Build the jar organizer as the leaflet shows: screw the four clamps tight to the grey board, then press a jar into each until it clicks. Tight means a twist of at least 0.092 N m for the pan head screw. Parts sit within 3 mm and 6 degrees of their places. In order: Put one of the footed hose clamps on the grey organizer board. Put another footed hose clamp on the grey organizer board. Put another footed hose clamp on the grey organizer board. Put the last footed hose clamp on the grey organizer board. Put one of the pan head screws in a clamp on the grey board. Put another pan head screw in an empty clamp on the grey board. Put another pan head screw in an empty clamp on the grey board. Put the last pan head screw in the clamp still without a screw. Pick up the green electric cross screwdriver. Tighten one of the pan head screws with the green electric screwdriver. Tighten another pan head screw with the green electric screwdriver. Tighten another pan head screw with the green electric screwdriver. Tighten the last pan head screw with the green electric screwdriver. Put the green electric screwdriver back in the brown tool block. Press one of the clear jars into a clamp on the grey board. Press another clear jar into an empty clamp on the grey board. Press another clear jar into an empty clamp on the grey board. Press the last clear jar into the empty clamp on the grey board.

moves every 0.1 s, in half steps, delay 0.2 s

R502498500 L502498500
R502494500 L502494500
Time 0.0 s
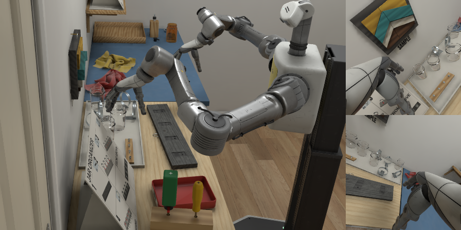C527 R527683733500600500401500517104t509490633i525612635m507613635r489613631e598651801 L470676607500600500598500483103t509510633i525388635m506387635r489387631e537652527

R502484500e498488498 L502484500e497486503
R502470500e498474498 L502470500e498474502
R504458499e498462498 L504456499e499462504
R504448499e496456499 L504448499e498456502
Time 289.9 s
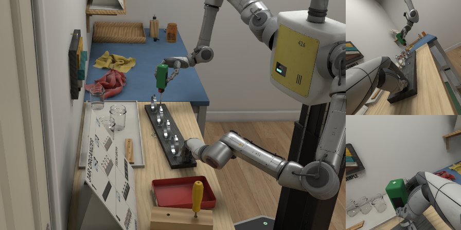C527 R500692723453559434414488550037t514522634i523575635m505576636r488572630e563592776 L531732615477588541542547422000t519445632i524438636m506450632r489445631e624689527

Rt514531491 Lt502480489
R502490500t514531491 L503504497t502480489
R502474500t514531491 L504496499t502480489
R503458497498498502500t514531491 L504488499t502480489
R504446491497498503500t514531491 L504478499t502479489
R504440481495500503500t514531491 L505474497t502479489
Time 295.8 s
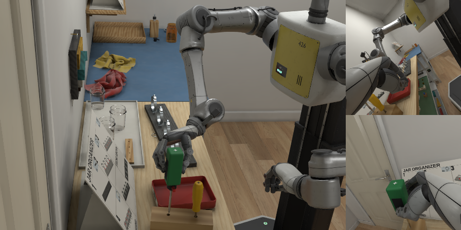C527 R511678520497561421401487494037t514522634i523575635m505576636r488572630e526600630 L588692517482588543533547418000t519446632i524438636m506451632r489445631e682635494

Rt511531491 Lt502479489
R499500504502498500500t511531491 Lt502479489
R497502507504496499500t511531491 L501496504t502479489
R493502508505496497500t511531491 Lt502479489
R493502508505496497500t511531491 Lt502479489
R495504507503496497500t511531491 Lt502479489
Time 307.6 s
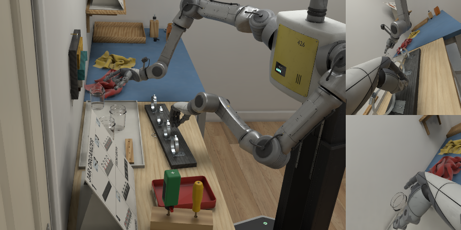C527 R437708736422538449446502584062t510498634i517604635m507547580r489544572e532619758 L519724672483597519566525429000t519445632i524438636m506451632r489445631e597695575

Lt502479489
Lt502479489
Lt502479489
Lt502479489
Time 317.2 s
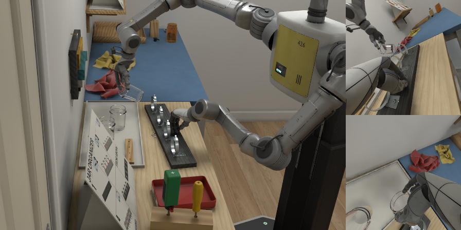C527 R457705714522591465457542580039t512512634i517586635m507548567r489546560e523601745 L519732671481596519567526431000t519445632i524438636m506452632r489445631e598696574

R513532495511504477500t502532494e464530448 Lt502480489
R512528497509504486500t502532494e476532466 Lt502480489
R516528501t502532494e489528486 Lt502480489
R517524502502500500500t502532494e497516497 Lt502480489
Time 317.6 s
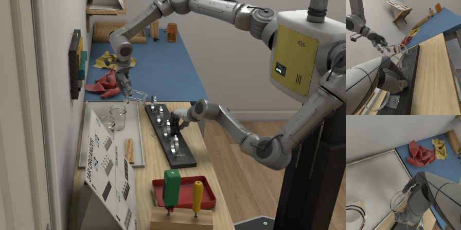C527 R460712713536589471467541585039t512512634i517586635m507548567r489546560e517606736 L519732671481596519567526431000t519445632i524438636m506452632r489445631e598696574

R517522504t502532494e498514498 Lt502480489
R515516503t502532494e497508497 Lt502480489
Rt503532494 Lt502480489
Rt503532494 Lt502480489
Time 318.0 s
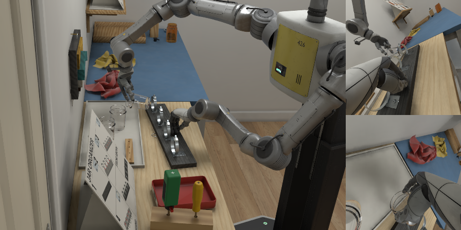C527 R464718714536589472467540586039t512512634i517586635m507548567r489546560e517608736 L519732671481596519567526431000t519445632i524438636m506452632r489445631e598695574

Rt503532494 Lt502480489
R502496500500500498500t503532494 Lt502480489
Rt503532494 Lt502480489
Rt503532494 Lt502480489
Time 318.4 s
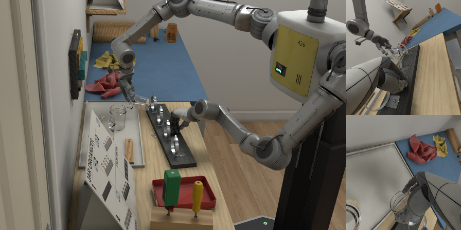C527 R464718714537589472468541585039t512512634i517586635m507548567r489546560e516608736 L519732671481596519567526431000t519445632i524438636m506452632r489445631e598696574

Rt503532494 Lt502480489
Rt503532494 Lt502480489
R502500500t503532494 Lt502480489
Rt503532494 Lt502480489
Rt503532494 Lt502480489
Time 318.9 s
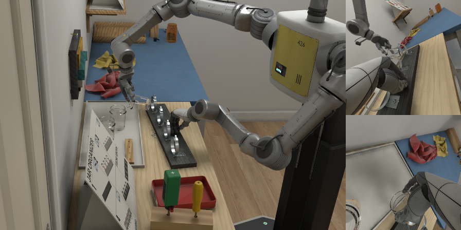C527 R464718714537589472468541585039t512512634i517586635m507548567r489546560e516608736 L519732671481596519567526431000t519445631i524438636m506452632r489445631e598696574

Rt503532494 Lt502480489
Rt503532494 Lt502480489
Rt503532494 Lt502480489
R505498503t503532494 Lt502480489
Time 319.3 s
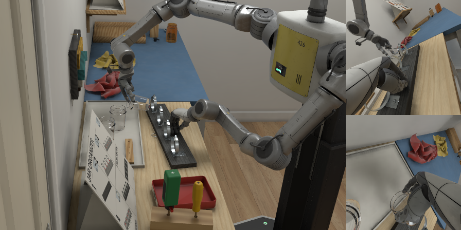C527 R464718714537589472468541585039t512512634i517586635m507548567r489546560e516609736 L519732671481596519567526431000t519445631i524438636m506452632r489445631e598696574

R509498504500502498500t503532494 Lt502480489
R511498504t503532494 Lt502480489
R511498504500502498500t503532494 Lt502480489
R513498505t503532494 Lt502480489
R515498505t503532494 Lt502480489
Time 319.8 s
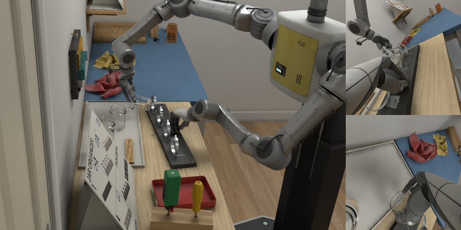C527 R465718715537588471469541586039t512512634i517586635m507548567r489546560e517608737 L519732671481596519567526431000t519445631i524438636m506452632r489445631e598696574

R517496502t503532494 Lt502480489
R515492503t503532494 Lt502480489
R513492501502502498500t503532494 Lt502480489
R511492502501500496500t503532494 Lt502480489
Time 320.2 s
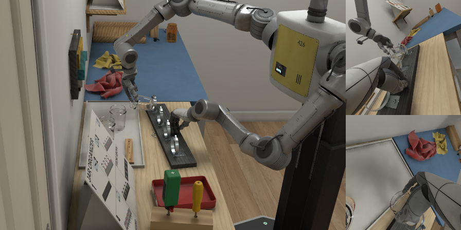C527 R468718715537588471469541586039t512512634i517586635m507548567r489546560e518607739 L519732671481596519567526431000t519445631i524438636m506452632r489445631e598696574

R509498502502500489500t503532494 Lt502480489
R509506502503500485500t503532494 Lt502480489
R513518501506500478500t503532494 Lt502480489
R517524502507500474500t503532494 Lt502480489
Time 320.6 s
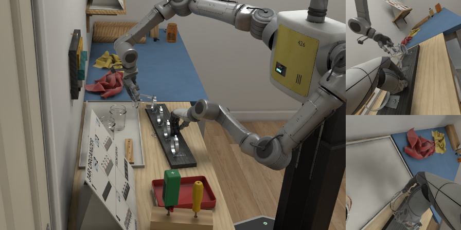C527 R470719716544585472473542587039t512512634i517586635m507548567r489546560e517609738 L519732671481596519567526431000t519445631i524438636m506452632r489445631e598696574

R523522503507500476500t503532494 Lt502480489
R528516506506500480500t504532494 Lt502480489
R521508504503500487500t504532494 Lt502480489
Rt504532494 Lt502480489
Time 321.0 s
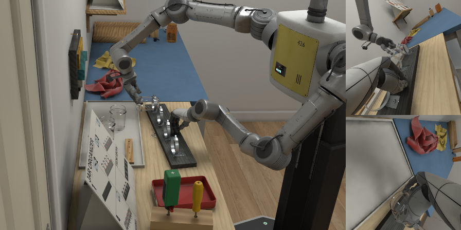C527 R475723717557579475480542588039t512512634i517586635m507548567r489546560e514615732 L519732671481596519567526431000t519445631i524438636m506452632r489445631e598696574

Rt504532494 Lt502480489
Rt504532494 Lt502480489
R504496501t504532494 Lt502480489
R517498504502500498500t504532494 Lt502480489
R530498508t504532494 Lt502480489
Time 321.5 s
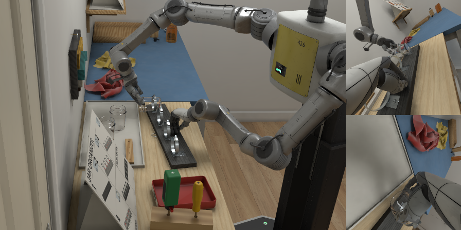C527 R476723717559577476481542589039t512512634i517586635m507548567r489546560e514616732 L519732671481596519567527431000t519445631i524438636m506452632r489445631e598696574

R537498508502500498500t504532494 Lt502480489
R537498508t504532494 Lt502480489
R530498508500500498500t504532494 Lt502480489
R524498507t504532494 Lt502480489
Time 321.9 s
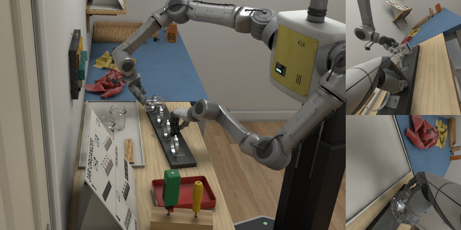C527 R482723719560577477481542589039t512512634i517586635m507548567r489546560e516614736 L519732671481596519567527431000t519445631i524438636m506452632r489445631e598696574

R517498504t504532494 Lt502480489
R515498503t504532494 Lt502480489
R513500503t504532494 Lt502480489
R515500503t504532494 Lt502480489
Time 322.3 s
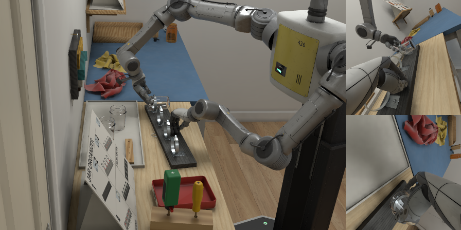C527 R486723720560577476482542589039t512512634i517586635m507548567r489546560e517613738 L519732671481596519567527431000t519445631i524438636m506452632r489445631e598696574

R515500503t504532494 Lt502480489
Rt504532494 Lt502480489
Rt504532494 Lt502480489
Rt504532494 Lt502480489
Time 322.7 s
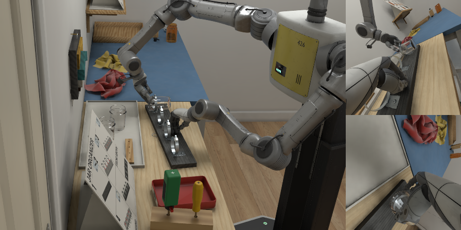C527 R487723720560577476482542589039t512512634i517586635m507548567r489546560e518612739 L519732672481596519567526431000t519445631i524438636m506452631r489445631e598696574

Rt504532494 Lt502480489
Rt504532494 Lt502480489
Rt504532494 Lt502480489
R506500501t504532494 Lt502480489
R502500500t504532494 Lt502480489
R500500498t505532494 Lt502480489
R498500498t504532494 Lt502480489
R498500498t504532494 Lt502480489
R498500498 Lt502480489
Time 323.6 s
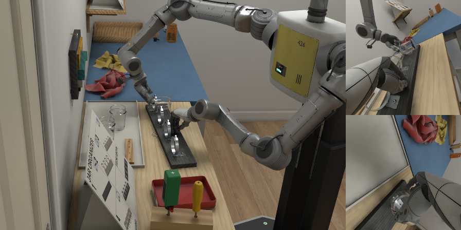C527 R487723720560576476482542589039t512512634i517585635m507548567r489546560e517613738 L519732672481596519567527431000t519445631i524438636m506452631r489445631e598696574

Lt502480489
Lt502480489
Rt504528496i502475495 Lt502480489
R500500498t501512499i500490499 Lt502480489
R502500500t500499500i501500500 Lt502480489
R495488503i501501500 Lt502480489
R483474508 Lt502480489
R472460510t500501500i500501500 Lt502480489
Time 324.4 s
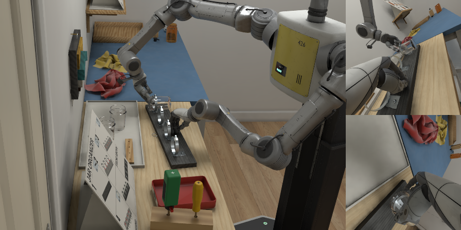C527 R486722721560576476482542589042t512509634i517587635m507548567r489546560e518612738 L519732672481596519567527431000t519445631i524438636m506452631r489445631e598696574

R468454511t500499500i500502500 Lt502480489
R473458508497498505500t499495500i499508500m500499505r500498504 Lt502480489
R482466504494496511500t499492500i500510500m500499506r500497507 Lt502480489
R487474499490494521500t498490500i499512500m500500506r500498508e517468523 Lt502480489
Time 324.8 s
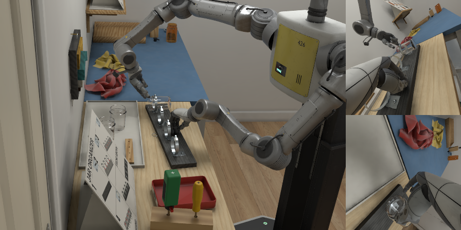C527 R480714723559577476481543588044t512508634i517590635m507548568r489546561e518609739 L519732672481596519567527431000t519445631i524438636m506452631r489445631e598696574

R492478491487492527500t499490500i500510500m500500507r500499506 Lt502480489
R493482487484490532500t499494500m500500506r500500504 Lt502480489
R493484487483490534500t500499500i500503500m500500505 Lt502480489
R493486487483490534500r500500502 Lt502480489
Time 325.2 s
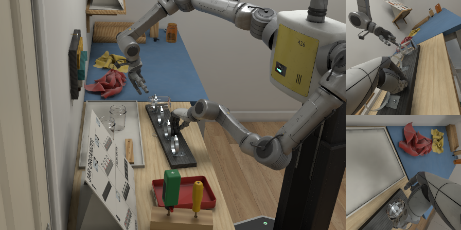C527 R476710721546584472467545583063t510496634i516604635m507547578r489543570e524602746 L519732672481596519567527431000t519445631i524438636m506452631r489445631e598695574

R491486488482492532500r500500501 Lt502480489
R491488486480492533500 Lt502480489
R491490488481492535500 Lt502480489
R491490486481492535500 Lt502480489
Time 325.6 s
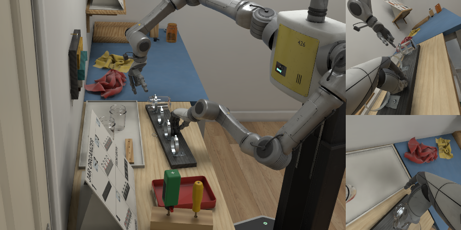C527 R473708718527589463451546574062t510498634i516605635m507547580r489543571e532598755 L519732672481596519567527431000t519445631i524438636m506452631r489445631e598695574

R491492486480492533500 Lt502480489
R488494484480492533500 Lt502480489
R488494484479492533500 Lt502480489
R486496485479492533500 Lt502480489
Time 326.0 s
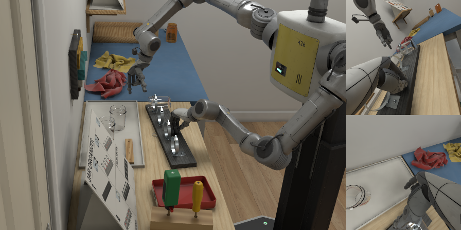C527 R469706714505587450433540563062t510498634i516605635m507547580r489543571e538596761 L519732672481596519567527431000t519445631i524438636m506452631r489445631e598695574

R486498485478490531500 Lt502480489
R486498483478488531500 Lt502480489
R484500483478488531500 Lt502480489
R484502481478486529500 Lt502480489
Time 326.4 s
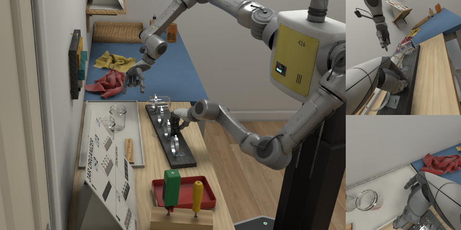C527 R465705710491577437420532551062t510498634i516605635m507547580r489543571e541598763 L519732672481596519567527431000t519445631i524438636m506452631r489445631e598695574

R484502481477484527500 Lt502480489
R482504483477482525500 Lt502480489
R482506483477480525500e484542493 Lt502480489
R479506480479480525500e481546490 Lt502480489
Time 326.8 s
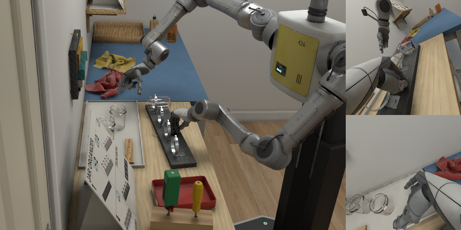C527 R461705706487563424409523535062t510498634i516605635m507547580r489543571e539603763 L519732672481596519567527431000t519445631i524438636m506452631r489445631e598695574

R482508481478478523500 Lt502480489
R479506480478476523500 Lt502480489
R481510479480474521500 Lt502480489
R481512479481476518500 Lt502480489
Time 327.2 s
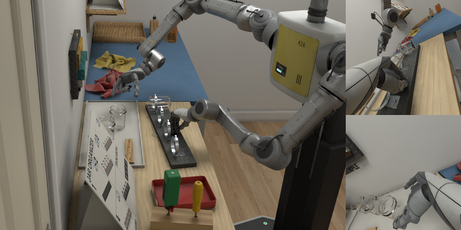C527 R457706701490550414402512518062t510498634i516605635m507547580r489543571e535612760 L519732672481596519567527431000t519445631i524438636m506452631r489445631e598696574

R484514481485476516500 Lt502480489
R488512482488482513500 Lt502480489
R493510487492488510500 Lt502480489
R498506492495494505500 Lt502480489
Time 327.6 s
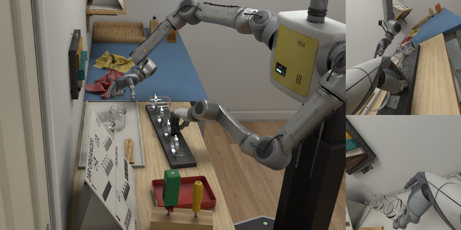C527 R453708697501539408400502500062t510498634i516605635m507547580r489543571e529623754 L519732672481596519567527431000t519445631i524438636m506452631r489445631e598696574

Lt502480489
R502498500500500500500 Lt502480489
Lt502480489
Lt502480489
R501502487 Lt502480489
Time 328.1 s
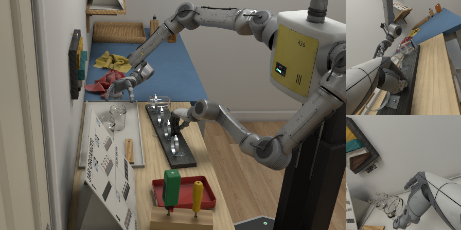C527 R453709696503537407400500496062t510498634i516605635m507547580r489543571e528626752 L519732672481596519567527431000t519445631i524438636m506452631r489445631e598696574

R502508471 Lt502480489
R502514461 Lt502480489
R503516458 Lt502480489
R504514460 Lt502480489
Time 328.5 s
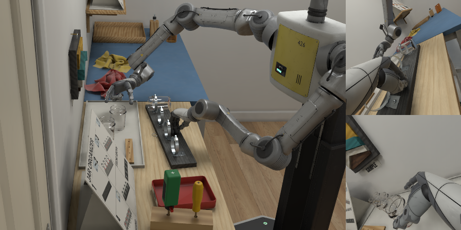C527 R453712690503537407400500496062t510498634i516605635m507547580r489543571e527628750 L519732672481596519567527431000t519445631i524438636m506452631r489445631e598696574

R503510467 Lt502480489
R502508473 Lt502480489
R502506481 Lt502480489
R504502489 Lt502480489
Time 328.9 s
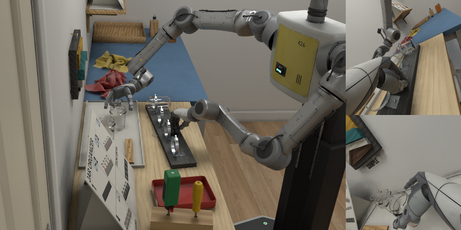C527 R453714684503537407400500497062t510498634i516605635m507547580r489543571e525630748 L519732672481596519567527431000t519445631i524438636m506452631r489445631e598696574

R503500495 Lt502480489
Lt502480489
Lt502480489
Ri500499500 Lt502480489
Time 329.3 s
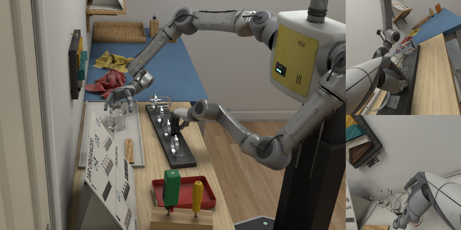C527 R453715683503537407400500497062t510498634i516604635m507547580r489543571e525631748 L519732672481596519567527431000t519445631i524438636m506452631r489445631e598696574

Rt501503500i500496500 Lt502480489
Rt501504500i500495500 Lt502480489
Ri500495500 Lt502480489
Rt501504500i500495500 Lt502480489
Rt501504500i500495500 Lt502480489
Rt501504500i500495500 Lt502480489
Rt501504500i500495500 Lt502480489
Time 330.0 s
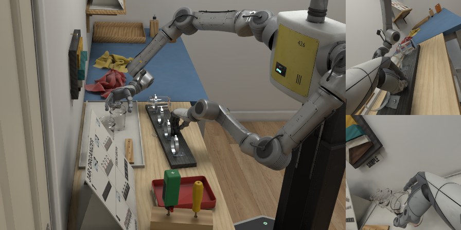C527 R453715683503537407400500497053t511503634i516597635m507547580r489543571e525631748 L519732672481596519567527431000t519445631i524438636m506452631r489445631e598696574

Rt501504500i500495500 Lt502480489
Rt501504500i500495500 Lt502480489
Rt501504500i500495500 Lt502480489
Rt500499500i500499500 Lt502480489
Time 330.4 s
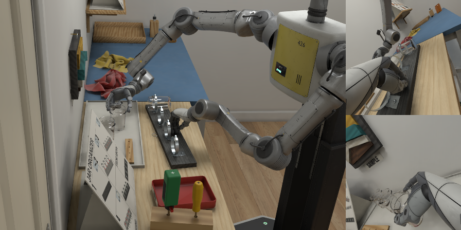C527 R453715683503537407400500497045t512508634i516591635m507547580r489543571e525631748 L519732672481596519567527431000t519445631i524438636m506452631r489445631e598696574

Rt500509500i500491500m500500499r500500499 Lt502480489
Rt501521498i501479497m500500497r500500497 Lt502480489
Rt502532495i503470494 Lt502480489
Rt502531495m500500497r500500497 Lt502480489
Rt502532494i503470493m500500497r500500497 Lt502480489
R500498500t502532494m500500497r500500497 Lt502480489
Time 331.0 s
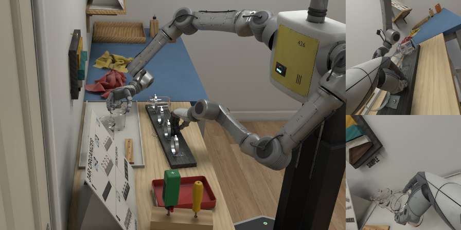C527 R453714683503537407400500497039t512512634i516586635m507547577r489543568e525631748 L519732672481596519567527431000t519445631i524438636m506452631r489445631e598696574

R502494500t502532494m500500497r500500497 Lt502480489
R502486500t502532494m500500497r500501497 Lt502480489
R502478500t502532494m500500497r500501497 Lt502480489
R502474500t502532494m500500497r500501497 Lt502480489
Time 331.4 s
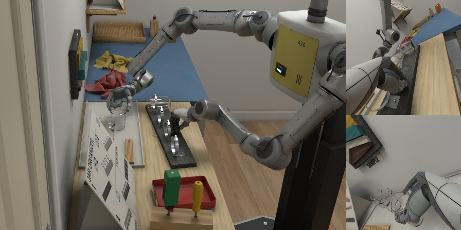C527 R453714683503537407400500497039t512512634i516586635m507548573r489544564e525630748 L519732672481596519567527431000t519445631i524438636m506452631r489445631e598696574

R502472498t502532494m500500497r500501498 Lt502480489
R502480498t501532494m500501497 Lt502480489
R502490500t501532494r500502499 Lt502480489
Rt501532494 Lt502480489
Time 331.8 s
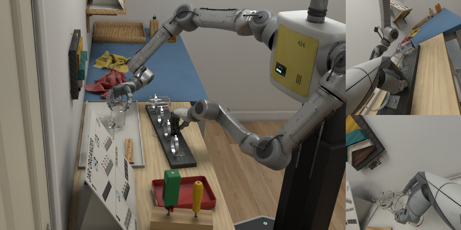C527 R453709683503538407400500497039t512512634i516586635m507548569r489545561e526626750 L519732672481596519567527431000t519445631i524438636m506452631r489445631e598696574

Rt501532494 Lt502480489
Rt501532494 Lt502480489
R504492499502504498500t501532494 Lt502480489
R506488499505508493500t501532494 Lt502480489
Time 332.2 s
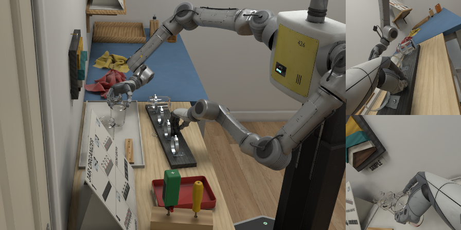C527 R453709683503537407400500497039t512512634i516586635m507549568r489547560e526626750 L519732672481596519567527431000t519445631i524438636m506452631r489445631e598696574

R510482498509514486500t500532494 Lt502480489
R514480499512520481500t500532494 Lt502480489
R516482497516522478500t500532494 Lt502480489
R518486496517522476500t500532494 Lt502480489
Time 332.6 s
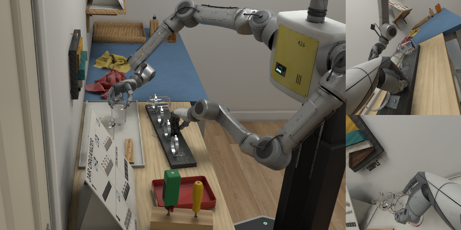C527 R454706683497543410401509507039t512512634i516586635m507549568r489547560e528619754 L519732672481596519567527431000t519445631i524438636m506452631r489445631e598696574

R518488496519520475500t500532494 Lt502480489
R516490497519520475500t500532494 Lt502480489
R515492495521518475500t500532494 Lt502480489
R517494494523516475500t499532494e502486502 Lt502480489
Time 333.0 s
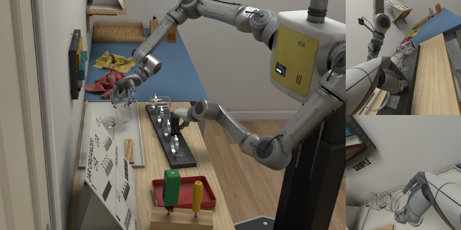C527 R457705683493554416405523523039t512512634i516586635m507549568r489547560e532612757 L519732672481596519567527431000t519445631i524438636m506452631r489445631e598696574

R519496494523516475500t499532494e502490502 Lt502480489
R521498493523514475500t499532494i504470494 Lt502480489
R516496490525514474500t499532494 Lt502480489
R514498491525512474500t499532494 Lt502480489
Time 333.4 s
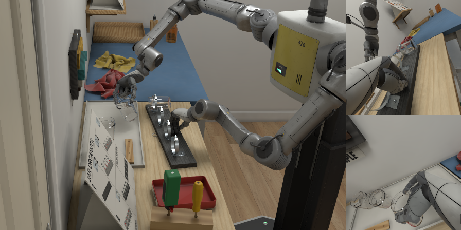C527 R460705683495569428416536541039t512512634i516586635m507549568r489547560e532608757 L519732672481596519567527431000t519445631i524438636m506452631r489445631e598696574

R514502491525512474500t499532494 Lt502480489
R513502493525512472500t499532494 Lt502480489
R511504494525512472500t499532494 Lt502480489
R509504494525510472500t499532494 Lt502480489
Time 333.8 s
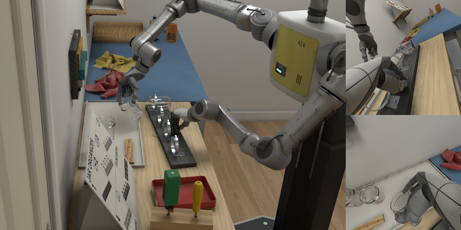C527 R463706682502580440427542554039t512512634i517586635m507549568r489547560e528607752 L519732672481596519567527431000t519445631i524438636m506452631r489445631e598696574

R509506492525510472500t499532494 Lt502480489
R509508494525512472500t499532494 Lt502480489
R507508494525512472500t499532494 Lt502480489
R507510494522514471500t499532494 Lt502480489
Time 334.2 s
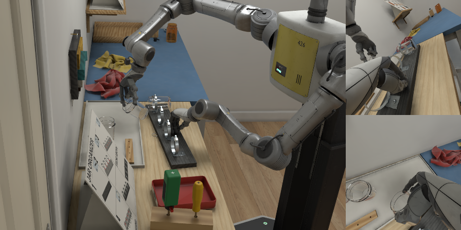C527 R465707682514588454441545567039t512512634i517586635m507549568r489547560e521608744 L519732672481596519567527431000t519445631i524438636m506452631r489445631e598696574

R505512495523514473500t499532494 Lt502480489
R505514497521514475500t499532494 Lt502480489
R505514497518512478500t499532494 Lt502480489
R503512497513510483500t499532494 Lt502480489
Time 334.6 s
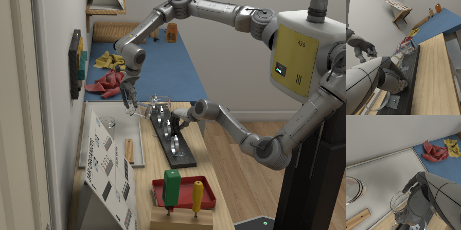C527 R467710682529590467458543580039t512512634i517586635m507549568r489547560e515611733 L519732672481596519567527431000t519445631i524438636m506452631r489445631e598696574

R508516498508506490500t499532494 Lt502480489
R515520501t499532494 Lt502480489
R517522504t499532494 Lt502480489
R517522504t499532494 Lt502480489
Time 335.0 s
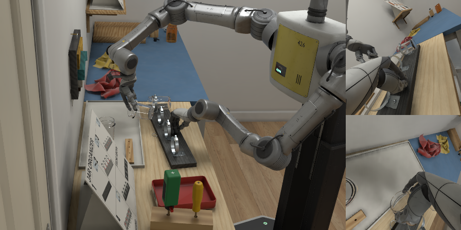C527 R469714682537589472468541585039t512512634i517586635m507549568r489547560e512615728 L519732672481596519567527431000t519445631i524438636m506452631r489445631e598696574

R511514502t499532494 Lt502480489
Rt499532494 Lt502480489
R502498500t499532494 Lt502480489
Rt499532494 Lt502480489
